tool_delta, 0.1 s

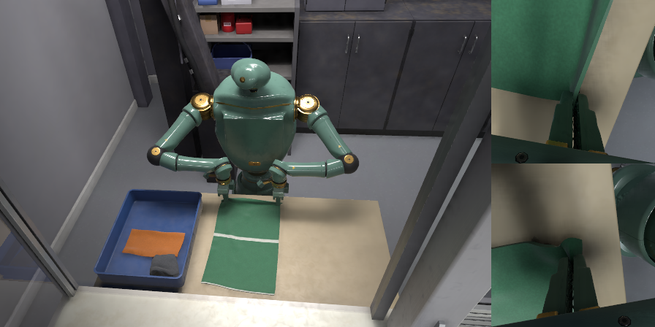R -147 1304 1147, 1 100 -1, 9 1 100, 4. L 99 1305 1118, -1 100 -2, 10 2 100, 4. Base. Camera 1334, -3 68 73, 100 4 0

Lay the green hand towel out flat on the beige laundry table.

R502515506498500500497 L499515506499500500503 B500500500
